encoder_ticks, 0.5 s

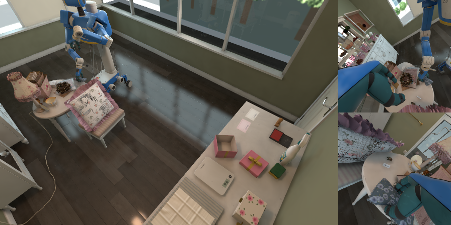R joints 32 0 -60 77 -5 -71 63, 493 138 648, 0 0 -100, 99 16 0, 36, tips 15 22 124, 21 72 125, 4 74 125. L joints 49 70 -7 88 107 -103 -40, 525 339 1113, 0 0 -100, -31 95 0, 22, tips 15 -21 125, 15 -72 125, 6 -44 75. Torso joints 555. Base. Camera 1566 1881 2028, -59 -30 -75, -45 89 0
2410,2051,1364,2923,1990,1235,2763,36,15,22,124,21,72,125,4,74,125,2608,2841,1965,3054,3271,881,1594,22,15,-21,125,15,-72,125,6,-44,75,555,0,0,2048

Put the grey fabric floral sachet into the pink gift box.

2478,2066,1433,3125,2060,1013,2700,18,16,32,123,21,66,124,4,69,125,2607,2841,1965,3055,3271,882,1594,22,15,-21,125,16,-72,125,6,-44,75,556,0,0,2048
